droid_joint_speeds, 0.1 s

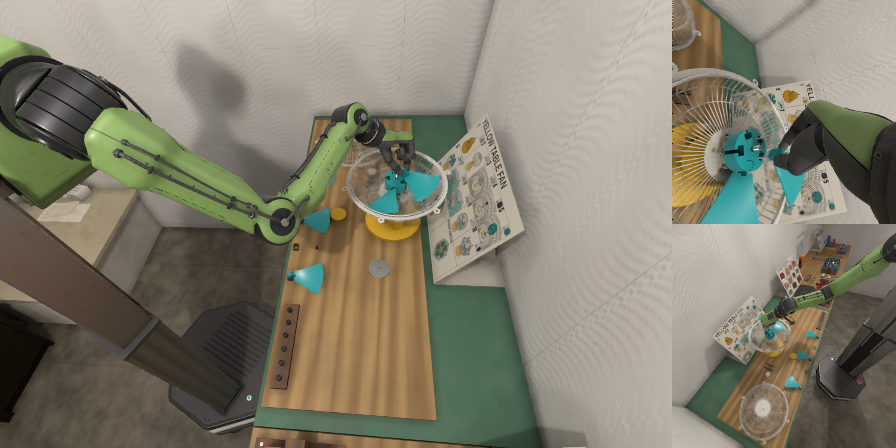R joints 18 34 88 -73 9, 549 -491 247, -10 -44 -89, 94 -32 6, 0, tips 16 36 124, 17 59 125, 7 45 63, -10 43 56. Torso joints 929. Base. Camera -92 -714 887, 50 36 -79, 51 -86 -7

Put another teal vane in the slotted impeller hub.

[-0.01, -0.04, -0.07, 0.08, 0.00, 1.00, 0.000, 0.000, 0.000, 0.000, 0.000, 0.000, 0.000, 0.000, 0.000, 0.000, 0.000, 0.000, 0.000, 0.000, 0.000, 0.00]
